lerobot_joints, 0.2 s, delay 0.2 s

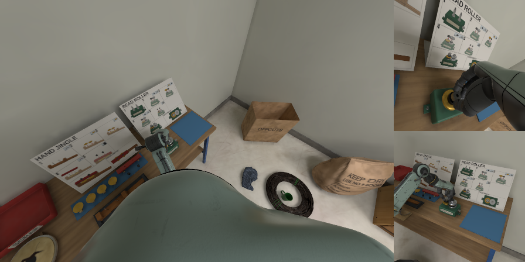R joints -17 1 122 -14 -88 19, 544 111 106, 1 0 -100, 100 -10 1, 13, tips 15 39 148, 32 74 150, 7 70 148, -13 52 68. Torso joints 679. Camera 100 -17 842, 55 -12 -82, -21 -98 0
{"j1.pos": -17.3, "j2.pos": 1.3, "j3.pos": 121.6, "j4.pos": -13.7, "j5.pos": -87.9, "j6.pos": 19.0, "grip.pos": 12, "thumb_x.pos": 15.1, "thumb_y.pos": 39.5, "thumb_z.pos": 147.9, "index_x.pos": 31.6, "index_y.pos": 74.3, "index_z.pos": 149.5, "middle_x.pos": 6.8, "middle_y.pos": 69.8, "middle_z.pos": 148.0, "ring_x.pos": -13.5, "ring_y.pos": 52.2, "ring_z.pos": 67.5, "t1.pos": 678.7}

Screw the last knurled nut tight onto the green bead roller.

{"j1.pos": -17.5, "j2.pos": 1.9, "j3.pos": 121.7, "j4.pos": -13.7, "j5.pos": -89.1, "j6.pos": 19.2, "grip.pos": 15, "thumb_x.pos": 13.9, "thumb_y.pos": 37.8, "thumb_z.pos": 148.1, "index_x.pos": 30.7, "index_y.pos": 75.5, "index_z.pos": 149.6, "middle_x.pos": 8.7, "middle_y.pos": 74.0, "middle_z.pos": 149.5, "ring_x.pos": -13.4, "ring_y.pos": 51.6, "ring_z.pos": 67.5, "t1.pos": 678.8}
